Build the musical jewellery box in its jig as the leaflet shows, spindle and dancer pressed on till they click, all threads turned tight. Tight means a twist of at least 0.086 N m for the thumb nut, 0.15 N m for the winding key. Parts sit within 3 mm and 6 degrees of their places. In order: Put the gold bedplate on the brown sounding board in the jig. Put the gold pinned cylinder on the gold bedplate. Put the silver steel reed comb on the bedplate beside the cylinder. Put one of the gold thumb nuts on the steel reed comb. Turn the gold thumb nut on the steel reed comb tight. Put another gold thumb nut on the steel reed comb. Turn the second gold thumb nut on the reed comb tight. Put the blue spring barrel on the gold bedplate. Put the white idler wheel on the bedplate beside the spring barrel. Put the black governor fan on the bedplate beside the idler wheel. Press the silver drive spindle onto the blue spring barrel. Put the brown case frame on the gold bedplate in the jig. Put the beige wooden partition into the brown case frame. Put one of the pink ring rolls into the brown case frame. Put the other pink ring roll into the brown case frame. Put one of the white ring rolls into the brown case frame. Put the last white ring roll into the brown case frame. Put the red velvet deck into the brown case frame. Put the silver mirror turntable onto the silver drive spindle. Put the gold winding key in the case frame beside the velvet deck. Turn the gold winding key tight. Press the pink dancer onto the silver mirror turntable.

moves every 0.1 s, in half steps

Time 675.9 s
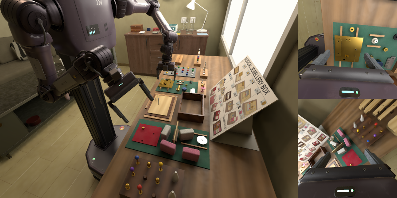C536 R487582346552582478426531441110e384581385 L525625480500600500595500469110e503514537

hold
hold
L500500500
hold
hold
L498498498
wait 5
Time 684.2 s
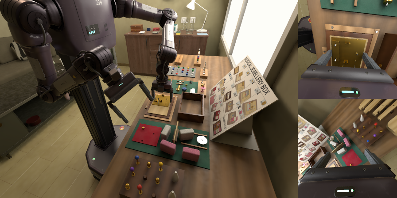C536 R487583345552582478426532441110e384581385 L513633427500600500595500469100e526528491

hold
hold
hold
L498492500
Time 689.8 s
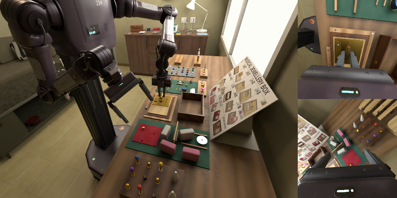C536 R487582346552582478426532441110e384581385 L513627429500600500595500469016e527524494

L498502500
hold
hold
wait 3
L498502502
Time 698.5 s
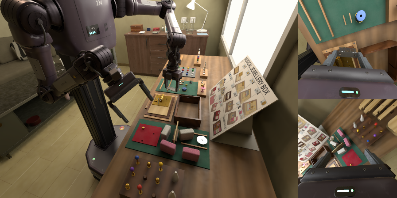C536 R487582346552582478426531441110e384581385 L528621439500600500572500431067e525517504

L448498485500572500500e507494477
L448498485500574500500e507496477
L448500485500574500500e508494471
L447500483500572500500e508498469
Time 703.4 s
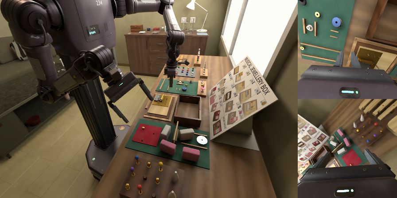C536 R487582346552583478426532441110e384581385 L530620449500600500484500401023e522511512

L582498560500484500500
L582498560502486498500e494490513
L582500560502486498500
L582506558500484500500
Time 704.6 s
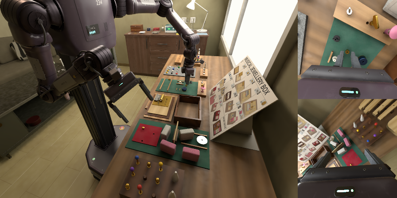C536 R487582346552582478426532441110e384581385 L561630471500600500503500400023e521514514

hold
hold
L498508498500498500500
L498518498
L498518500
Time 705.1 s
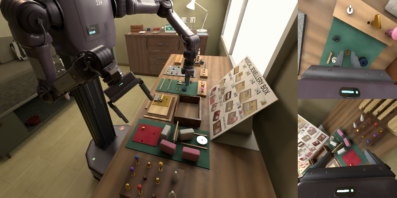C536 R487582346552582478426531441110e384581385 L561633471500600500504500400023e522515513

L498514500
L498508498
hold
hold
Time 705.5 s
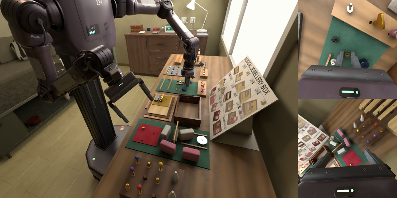C536 R487582346552582478426531441110e384581385 L561635471500600500504500400023e522516512

L498498500500500500492
hold
hold
hold
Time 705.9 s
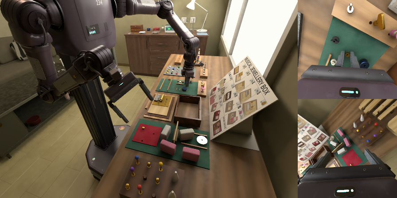C536 R487582346552583478426531441110e384581385 L561635471500600500504500400015e522516512

L496498501500500500493
L496498501500500500494
hold
L498498498500500498495
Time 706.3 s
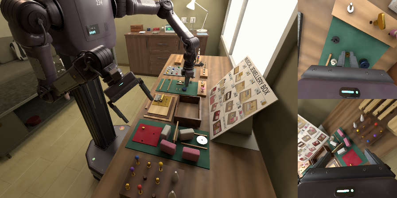C536 R487582346552582478426531441110e384581385 L561635471500600500504500400013e522516512

hold
L498498498500500500500
hold
hold
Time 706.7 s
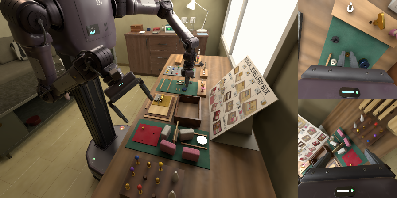C536 R487582346552583478426531441110e384581385 L561635471500600500504500400013e522516512

L498482500
L496462499
L485442490500494500500
L471434480500482500500
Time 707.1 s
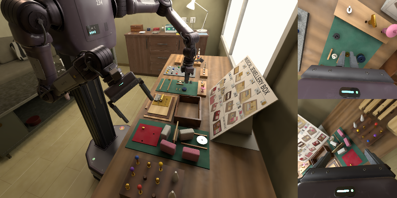C536 R487582346552582478426531441110e384581385 L559626470500600500508500400013e521513516

L460448471500460500500e497482510
L453472464500438500500
L444488457500430500500
L437496450500428502500
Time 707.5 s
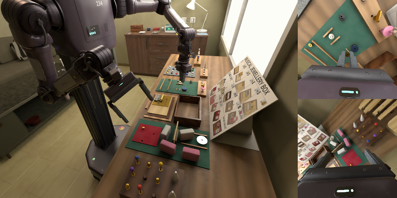C536 R487582346552583478426531441110e384581385 L548620461501600500551499414013e519511518

L433498448500426502500
L435498448500426500500
L433498450500428500500
L433500450500428500500e514512468
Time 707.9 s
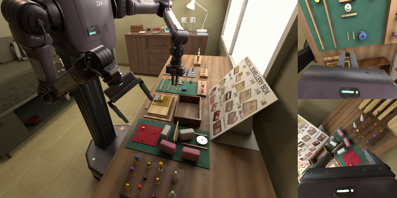C536 R487582346552583478426531441110e384581385 L536620451500600500586500448013e521515514

L435500450500426500500
L435498448500426500500
L433498448500428500500
L433498450500426500500
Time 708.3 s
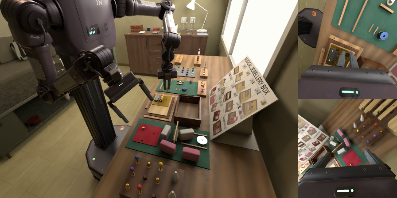C536 R487582346552582478426531441110e384581385 L522620440500600500600500501013e524519506

L435500450498426500500e512522450
L437500452498428500500
L444498459500438502500
L451500464500448502500
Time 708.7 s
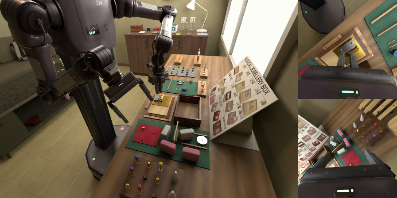C536 R487582345552583478426532441110e384581385 L507620429500600500583500555013e526524495

L467506476500464500500
L482512486500478500500
L491514495500490500500
L496514499
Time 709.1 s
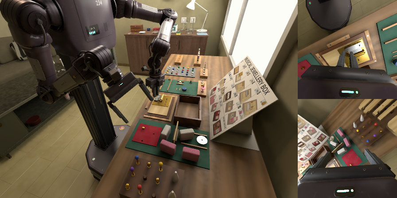C536 R487582345552582478426532441110e384581385 L503623426500600500574500567013e526528491

L498510500
L498506500
L498504500
hold
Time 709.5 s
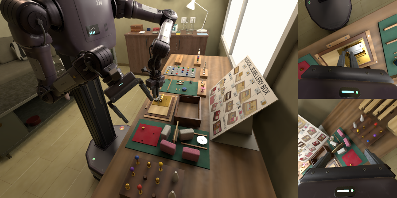C536 R487582345552582478426532441110e384581385 L503625426500600500574500567013e526529490

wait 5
L498500502
L499504504
L498506502
L498506502500498500500
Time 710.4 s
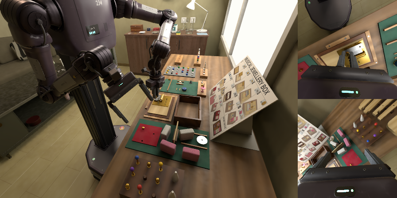C536 R487582345552582478426532441110e384581385 L503626426500600500574500567013e526529491

L498508500
L500510500
L498508500
L498506500
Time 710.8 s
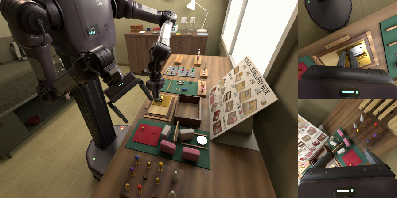C536 R487582345552582479426532441110e384581385 L503628426500600500574500567013e526530490

hold
hold
L498502500500544498500e505488491
L500502502500588498500
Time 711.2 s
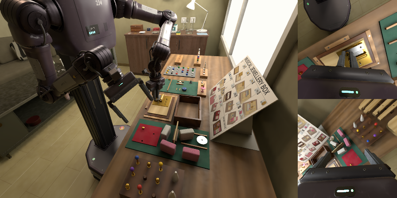C536 R487582346552582478426532441110e384581385 L503628426500600500582500557013e526529490

L500500502500602500500
L500500502500602500500e506480485
L500500502502602500500
L500500500502602500500
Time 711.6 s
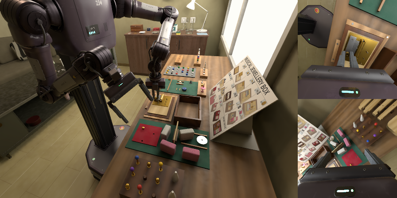C536 R487583345552583479426532441110e384581385 L504628426500600500599500483013e527525487

L500500500500604500500e506478485
L500500500500602498500
L500500500500602498500
L500500500500602500500e506476483
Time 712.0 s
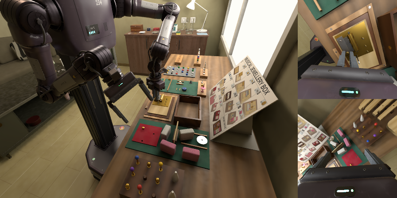C536 R487582345552582478426532441110e384581385 L504628426500600500557500418013e529521484

L500500500500602500500
L500500500500602500500
L500500500500602500500e503472475
L500500500500602500500e502482484
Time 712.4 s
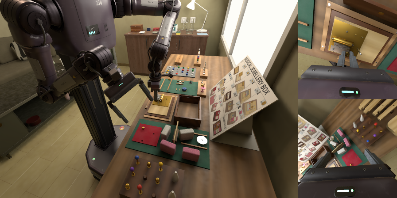C536 R487582345552582479426532441110e384581385 L504628426500600500493500400013e530515480

L500500500500602500500e499498494
L500500500500602498500
L500500500500602498500e499500496
L500500500500602500500
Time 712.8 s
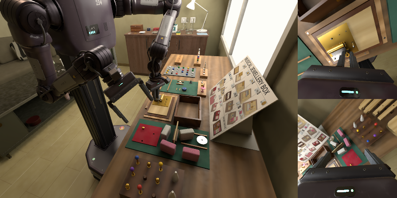C536 R487582345552582478426532441110e384581385 L504628426500600500418500442013e530514479

L500500500500602500500e501504504
L498500500500602500500
L498500500500602500500e500504502
L498500500500604500500e500502500
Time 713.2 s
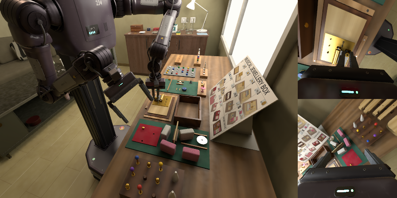C536 R487583345552583479426532441110e384581385 L504628426500600500401500516013e530514479

L498500500500604500500e500502500
L498500500500602500500e500500498
L498500500500602500500e500502502
L498500500500602500500
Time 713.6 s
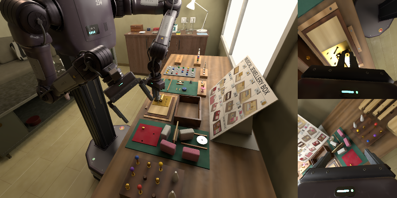C536 R487582345552582478426532441110e384581385 L503628426500600500442500582013e530514479

L498500500500602500500
L498500500500596500510
L498500500500558500508
L498500500500520500500
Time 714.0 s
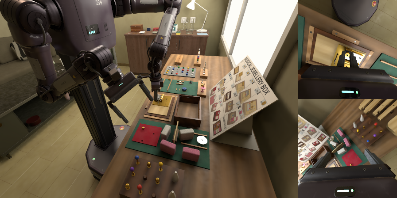C536 R487582345552582478426532441110e384580385 L503628426500600500500500600013e530510476

hold
hold
hold
hold
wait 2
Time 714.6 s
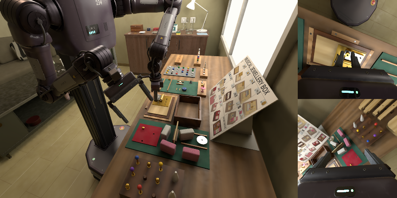C536 R487582345552582479426532441110e384580385 L503628426500600500504500600021e530510475

hold
L498500502
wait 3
L498498500500454500500
L498498500500408500500
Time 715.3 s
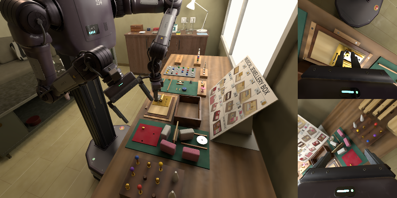C536 R487582345552582479426532441110e384580385 L503629426500600500490500599021e530511477

L498498502500394498500
L500500502500394498500
L498500500500394500500
L498498500500392500500
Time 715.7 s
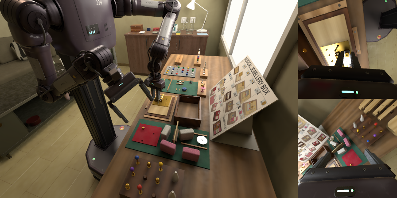C536 R487582345552582479426532441110e384580385 L503629426500600500415500552021e529517482

L500498500500392500500
L500500500500392500500
L498500500500394500500e496520513
L498500500500394498500
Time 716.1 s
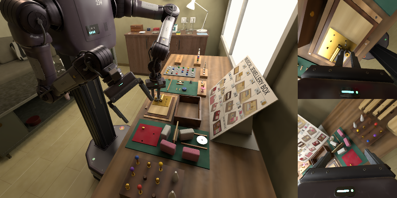C536 R487582346552583479426532441110e384580385 L503629426500600500404500473021e528523486

L498498500500392498500
L498498500500392500500
L498500502500394500500e495516511
L498500500500394498500
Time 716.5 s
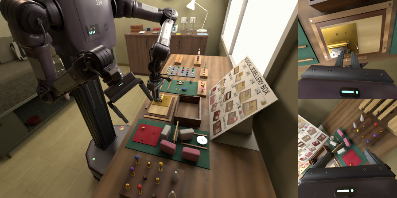C536 R487582346552583479426532441110e384581385 L504629426500600500454500411021e527527489

L498498498500392498500
L498498500500392500500
L500500502500392500500
L498500502500392500500e493516509
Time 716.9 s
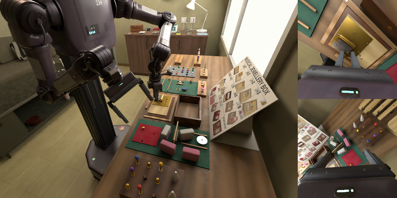C536 R487582345552582478426532441110e384581385 L504629426500600500535500406021e525532491

L498500500500394500500
L500498500500394498500
L498498500500392498500
L498498500500392500500e495514505
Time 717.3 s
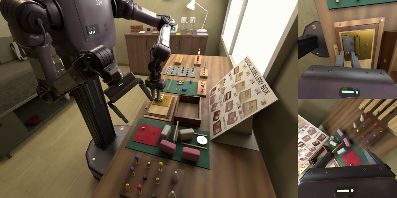C536 R487582345552583479426532441110e384581385 L503628426500600500592500461021e523536493

L498500500500392500500e500502500
L498500500500392500500e502496498
L498500498500394500500
L498500500500394500500e502498498
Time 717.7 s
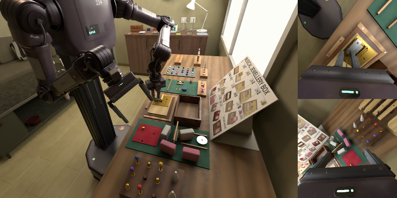C536 R487582345552582478426532441110e384580385 L503629426500600501591500541021e522537493

L498498500500392498500
L500496500498400498492e498502502
L496500501498438500500
L498498500500478500500
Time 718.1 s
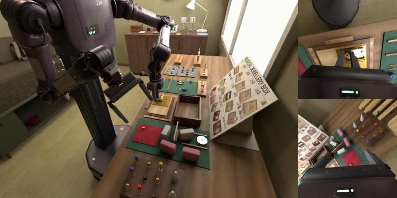C536 R487582346552583479426532441110e384581385 L503629426500600500553500585014e522537494

hold
L500498502500500500494
hold
L500498500500508500494
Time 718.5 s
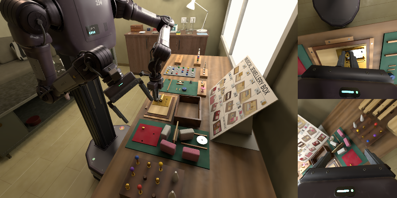C536 R487582345552582479426532441110e384581385 L503629426500600500553500585014e522537494

L498498500500546500500
L498498500500588500500
L498498500500604500500
L498498500500606500500e509482491
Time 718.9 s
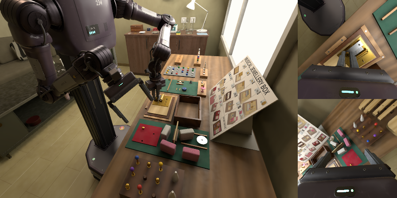C536 R487582346552582478426532441110e384581385 L504629426500600500593500536014e523535493

L498498500500608500500
L498498500500608500500
L498498500500608500500e508480487
L498498500500606500500
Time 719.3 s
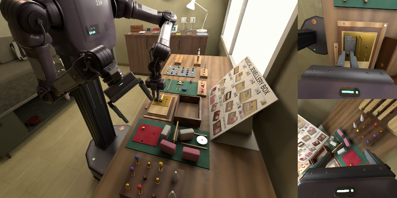C536 R487582346552582478426532441110e384581385 L504629426500600500589500455014e525531491

L498498500500606500500
L498498500500608500500e508478485
L498498500500608500500
L496498501500608500500
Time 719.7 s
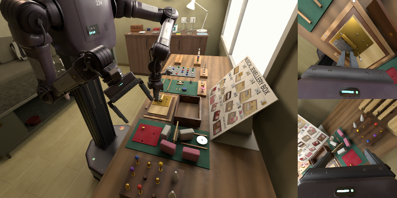C536 R487582345552583478426532441110e384581385 L504629426500600500528500404014e527527488

L496498501500608500500
L496498501500608500500e508474481
L496498502500606500500
L496498502500606500500
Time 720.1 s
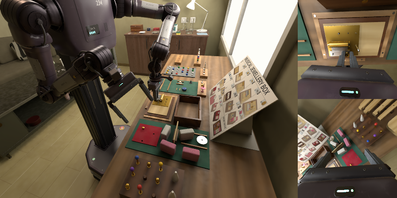C536 R487583345552583479426532441110e384581385 L504629426500600500449500414014e528522485

L496498502500608500500
L498498502500608500500
L498498502500606500500e503472473
L498498502500608500500
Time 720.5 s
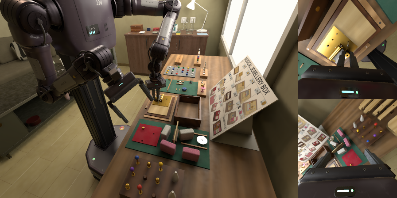C536 R487582345552582478426532441110e384581385 L504629426500600500402500479014e529516481

L498498502500608498500e502482488
L498498502500608498500e499496492
L498498502502608500500e500506502
L498498502502606500500
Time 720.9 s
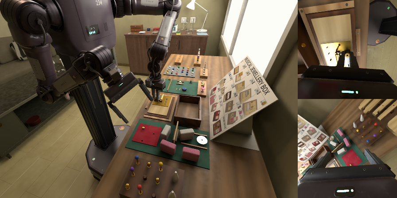C536 R487582345552582479426532441110e384581385 L503629426500600500418500558014e530515479

L498498502500606500500e500500500
L500498502500608500500
L500498502500608500500
L500498502500600500510
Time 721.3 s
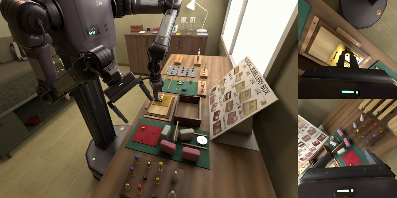C536 R487582345552583479426532441110e384581385 L503629426500600500476500597014e530512478

L500498502502562498506
hold
L500498502500504500500
L500498502500500500500
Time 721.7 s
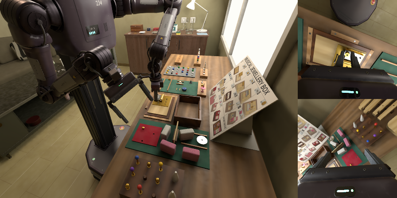C536 R487582345552583479426532441110e384581385 L504629426500600500504500600020e530510476

L498498500
hold
hold
hold
hold
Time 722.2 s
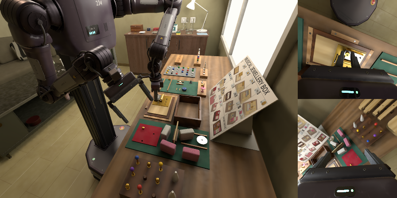C536 R487582345552582479426532441110e384581385 L504629426500600500504500600020e530510476

L498498500500454500500
L498498500500408500500
L498500500500394500500
L498500502500394500500
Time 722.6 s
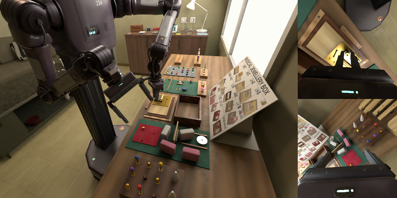C536 R487582345552582479426532441110e384581385 L503629426500600500451499587020e530515479

L498500502500394498500
L500498500500392498500
L500498500498392498500
L498500500498392500500
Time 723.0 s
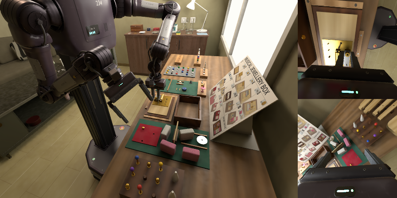C536 R487582345552583479426532441110e384581385 L504629426500600500403500523020e529521484

L498500500500394500500
L498498500500394500500
L498498500500392500500e495516509
L498500500500392500500
